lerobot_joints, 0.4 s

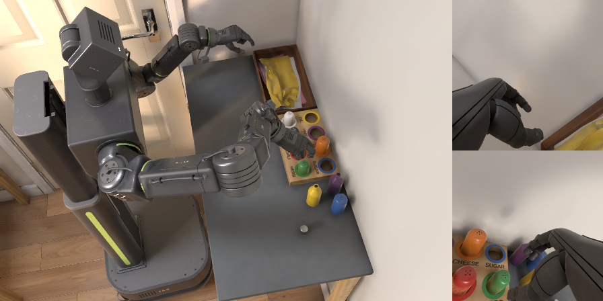R joints 116 25 -130 110 58 -74 129, 561 -137 144, 18 0 -98, 81 -56 15, 52, tips 13 7 105, 20 71 105, 5 71 105, -9 34 55, -18 33 50. L joints 5 23 8 138 19 -67 11, 507 267 196, 62 -2 -79, -79 3 -62, 17, tips 12 -19 105, 13 -61 106, 5 -36 62, -8 -34 55, -18 -33 50. Torso joints 685. Base. Camera 257 -789 1311, 7 52 -85, 97 -23 -6
{"right_j1.pos": 115.9, "right_j2.pos": 25.3, "right_j3.pos": -129.8, "right_j4.pos": 110.0, "right_j5.pos": 57.8, "right_j6.pos": -74.2, "right_j7.pos": 128.8, "right_grip.pos": 64, "right_thumb_x.pos": 12.9, "right_thumb_y.pos": 6.8, "right_thumb_z.pos": 104.6, "right_index_x.pos": 19.8, "right_index_y.pos": 71.3, "right_index_z.pos": 105.1, "right_middle_x.pos": 5.4, "right_middle_y.pos": 71.3, "right_middle_z.pos": 105.5, "right_ring_x.pos": -8.7, "right_ring_y.pos": 34.2, "right_ring_z.pos": 55.1, "right_little_x.pos": -17.7, "right_little_y.pos": 33.2, "right_little_z.pos": 49.6, "left_j1.pos": 4.7, "left_j2.pos": 22.9, "left_j3.pos": 8.3, "left_j4.pos": 137.6, "left_j5.pos": 19.0, "left_j6.pos": -66.7, "left_j7.pos": 10.9, "left_grip.pos": 21, "left_thumb_x.pos": 12.3, "left_thumb_y.pos": -18.6, "left_thumb_z.pos": 104.9, "left_index_x.pos": 12.6, "left_index_y.pos": -60.6, "left_index_z.pos": 105.6, "left_middle_x.pos": 5.5, "left_middle_y.pos": -36.3, "left_middle_z.pos": 62.4, "left_ring_x.pos": -8.4, "left_ring_y.pos": -34.0, "left_ring_z.pos": 55.3, "left_little_x.pos": -18.1, "left_little_y.pos": -32.8, "left_little_z.pos": 49.5, "t1.pos": 685.4, "forward.pos": 0.0, "left.pos": 0.0, "turn_left.pos": 0.0}

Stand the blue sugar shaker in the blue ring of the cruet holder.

{"right_j1.pos": 119.0, "right_j2.pos": 34.3, "right_j3.pos": -133.8, "right_j4.pos": 113.7, "right_j5.pos": 58.3, "right_j6.pos": -78.7, "right_j7.pos": 136.5, "right_grip.pos": 64, "right_thumb_x.pos": 13.0, "right_thumb_y.pos": 6.5, "right_thumb_z.pos": 104.6, "right_index_x.pos": 19.8, "right_index_y.pos": 71.1, "right_index_z.pos": 105.1, "right_middle_x.pos": 5.4, "right_middle_y.pos": 71.2, "right_middle_z.pos": 105.5, "right_ring_x.pos": -8.7, "right_ring_y.pos": 34.2, "right_ring_z.pos": 55.1, "right_little_x.pos": -17.4, "right_little_y.pos": 33.2, "right_little_z.pos": 49.7, "left_j1.pos": 4.6, "left_j2.pos": 22.9, "left_j3.pos": 8.2, "left_j4.pos": 137.5, "left_j5.pos": 18.9, "left_j6.pos": -66.6, "left_j7.pos": 10.8, "left_grip.pos": 22, "left_thumb_x.pos": 12.5, "left_thumb_y.pos": -19.0, "left_thumb_z.pos": 105.0, "left_index_x.pos": 12.3, "left_index_y.pos": -61.6, "left_index_z.pos": 106.1, "left_middle_x.pos": 5.4, "left_middle_y.pos": -36.3, "left_middle_z.pos": 61.8, "left_ring_x.pos": -8.4, "left_ring_y.pos": -34.0, "left_ring_z.pos": 54.7, "left_little_x.pos": -17.7, "left_little_y.pos": -32.9, "left_little_z.pos": 48.9, "t1.pos": 686.2, "forward.pos": 0.1, "left.pos": -0.1, "turn_left.pos": 0.0}
